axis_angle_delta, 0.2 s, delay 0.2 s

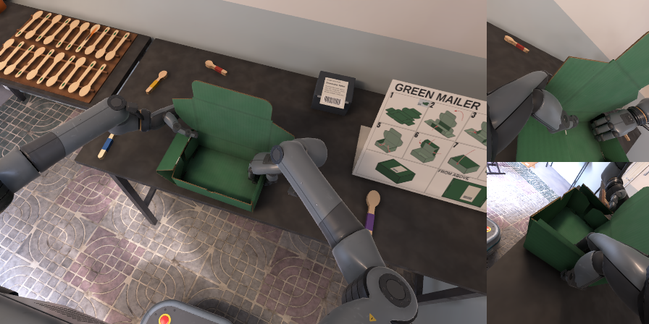R 602 -114 801, 0 -4 -100, 3 100 -4, 3, tips 17 38 122, 25 57 122, 6 57 123, -14 58 121. L 663 107 888, -16 -95 -25, -98 12 16, 30, tips 17 -23 124, 26 -70 125, 6 -69 124, -15 -70 121. Base. Camera 210 -183 1659, 45 15 -88, 32 -95 0

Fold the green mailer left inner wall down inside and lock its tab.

right position: 0.0 0.0 0.1; rotation: 0.10 0.25 -0.96 0.3; gripper: 0.0; thumb: 0.7 3.4 -1.9; index: -0.1 -1.2 -0.5; middle: 0.0 -1.0 -0.4; ring: 0.0 -0.5 -0.2
left position: 1.2 0.3 0.2; gripper: 3.0; thumb: 0.0 0.0 -0.1; index: 0.0 0.0 0.0; middle: 0.0 -0.1 0.1; ring: 0.0 0.0 0.0
base: 0.0 0.0 0.0
